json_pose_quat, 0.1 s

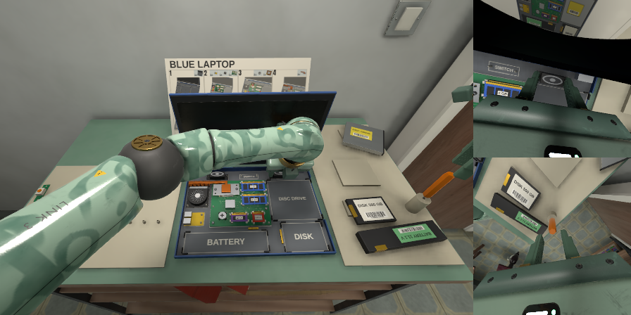R 423 -474 180, 0 -1 -100, 84 -55 0, 34. L 534 -138 26, 34 0 -94, 1 -100 0, 49. Base. Head -1 47. Camera 151 -1 509, 68 -1 -74, -1 -100 0
{"right": {"position": [0.423, -0.474, 0.180], "rotation": [0.002, 0.880, 0.475, -0.003], "gripper": 0.034}, "left": {"position": [0.534, -0.138, 0.026], "rotation": [0.000, -0.985, -0.006, -0.172], "gripper": 0.049}, "base": [0.000, 0.000, 0.000], "head": [-0.014, 0.825]}

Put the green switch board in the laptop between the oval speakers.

{"left": {"position": [0.534, -0.138, 0.031]}, "head": [-0.016, 0.826]}
